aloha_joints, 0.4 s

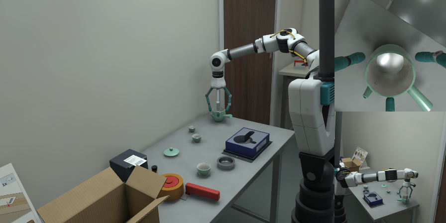R joints 115 37 -124 74 -69 73 22, 652 -215 859, 0 1 -100, -99 -13 0, 92, tips 0 -52 199, 45 26 199, -45 26 199. Torso joints 269. Base. Camera -365 1023 1529, 71 -60 -38, -67 -74 -8
[1.999, 0.647, -2.158, 1.284, -1.202, 1.282, 0.377, 0.53, 0.000, -0.052, 0.199, 0.045, 0.026, 0.199, -0.045, 0.026, 0.199, 0.269, 0.000, 0.000, 0.000]

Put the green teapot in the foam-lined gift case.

[1.997, 0.649, -2.158, 1.288, -1.205, 1.277, 0.379, 0.48, 0.000, -0.048, 0.199, 0.041, 0.024, 0.199, -0.041, 0.024, 0.199, 0.270, 0.000, 0.000, 0.000]
